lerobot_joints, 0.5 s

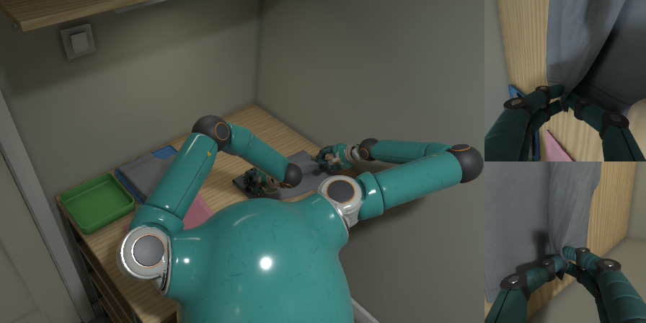R joints 121 124 -126 121 90 -16 -1, 464 -445 850, 66 23 -71, 68 22 70, 0, tips 0 -9 145, 12 3 147, -12 4 147. L joints 146 -6 -112 85 -95 77 -41, 442 -158 845, 66 22 -71, -68 -23 -70, 0, tips 0 8 145, 12 -9 147, -12 -8 147. Torso joints 398. Base. Camera -436 239 1820, 68 -28 -67, -35 -94 4
{"right_j1.pos": 120.6, "right_j2.pos": 123.9, "right_j3.pos": -126.3, "right_j4.pos": 120.8, "right_j5.pos": 89.7, "right_j6.pos": -15.5, "right_j7.pos": -1.3, "right_grip.pos": 0, "right_thumb_x.pos": 0.0, "right_thumb_y.pos": -9.3, "right_thumb_z.pos": 144.9, "right_index_x.pos": 11.5, "right_index_y.pos": 3.4, "right_index_z.pos": 146.6, "right_middle_x.pos": -11.5, "right_middle_y.pos": 3.9, "right_middle_z.pos": 146.7, "left_j1.pos": 146.1, "left_j2.pos": -5.8, "left_j3.pos": -111.9, "left_j4.pos": 84.7, "left_j5.pos": -94.8, "left_j6.pos": 76.7, "left_j7.pos": -40.8, "left_grip.pos": 0, "left_thumb_x.pos": 0.0, "left_thumb_y.pos": 8.4, "left_thumb_z.pos": 145.1, "left_index_x.pos": 11.5, "left_index_y.pos": -8.7, "left_index_z.pos": 146.8, "left_middle_x.pos": -11.5, "left_middle_y.pos": -8.2, "left_middle_z.pos": 146.8, "t1.pos": 397.9, "forward.pos": 0.0, "left.pos": 0.0, "turn_left.pos": 0.0}

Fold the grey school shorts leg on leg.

{"right_j1.pos": 122.3, "right_j2.pos": 117.7, "right_j3.pos": -120.4, "right_j4.pos": 117.5, "right_j5.pos": 88.8, "right_j6.pos": -20.5, "right_j7.pos": 5.8, "right_grip.pos": 0, "right_thumb_x.pos": 0.0, "right_thumb_y.pos": 13.4, "right_thumb_z.pos": 132.3, "right_index_x.pos": 11.5, "right_index_y.pos": -15.0, "right_index_z.pos": 136.8, "right_middle_x.pos": -11.5, "right_middle_y.pos": -15.2, "right_middle_z.pos": 136.6, "left_j1.pos": 146.2, "left_j2.pos": -3.4, "left_j3.pos": -112.1, "left_j4.pos": 84.3, "left_j5.pos": -94.9, "left_j6.pos": 76.2, "left_j7.pos": -43.6, "left_grip.pos": 0, "left_thumb_x.pos": 0.0, "left_thumb_y.pos": -16.0, "left_thumb_z.pos": 131.1, "left_index_x.pos": 11.5, "left_index_y.pos": 11.3, "left_index_z.pos": 136.4, "left_middle_x.pos": -11.5, "left_middle_y.pos": 12.2, "left_middle_z.pos": 136.3, "t1.pos": 397.9, "forward.pos": 0.0, "left.pos": 0.0, "turn_left.pos": 0.0}
